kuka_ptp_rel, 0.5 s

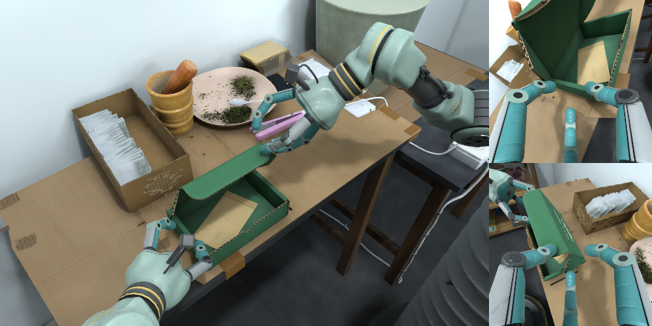R joints 46 -7 -44 96 63 -97 145, 535 195 162, 39 65 -65, 65 -70 -30, 52, tips 0 -34 147, 29 17 147, -29 17 147. L joints 16 32 27 80 114 -109 56, 520 416 60, 59 -65 -49, -75 -66 -3, 52, tips 0 34 147, 30 -17 147, -29 -17 147. Torso joints 326. Base. Camera 179 539 619, 54 -43 -72, -64 -77 -2

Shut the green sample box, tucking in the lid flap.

R: PTP_REL {A1 -2.50, A2 0.52, A3 1.46, A4 -1.58, A5 1.00, A6 8.22, A7 -7.64}
R: GRIP(51.2)
L: PTP_REL {A1 8.75, A2 5.23, A3 -11.47, A4 -7.67, A5 4.90, A6 -9.81, A7 -5.12}
L: GRIP(55.1)
L: SET_index({index_x 1.4, index_y -0.9, index_z 0.4})
